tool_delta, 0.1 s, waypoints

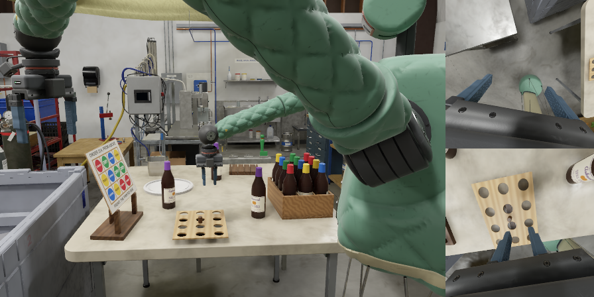R -60 459 1512, 0 100 0, 99 0 12, 35. L -370 121 766, 0 100 0, 44 0 90, 110. Base. Camera 667, 0 20 98, 100 1 0

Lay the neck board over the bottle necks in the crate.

R492465512500500505500 L500499500500500500500 B500500500
